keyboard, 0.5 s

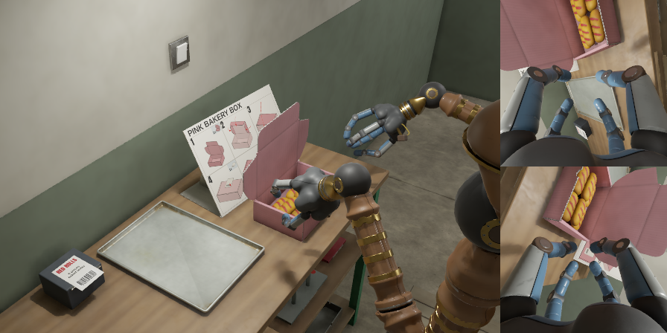R 337 919 1455, -80 60 -4, -46 -58 67, 42, tips 0 -31 179, 30 0 179, 0 30 179, -30 0 179. L 117 885 1110, -38 69 61, 85 53 -6, 71, tips 0 45 179, 45 0 179, 0 -45 179, -45 0 179. Base. Camera 1936, 0 57 82, 100 0 0

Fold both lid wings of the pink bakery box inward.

R> a36 r48 w37 i3 q15 l8 L> a45 r30 w30 k6 e19 l1 x24 thumb 0 -7 0 index -7 0 -1 middle 0 7 0 ring 6 0 -1
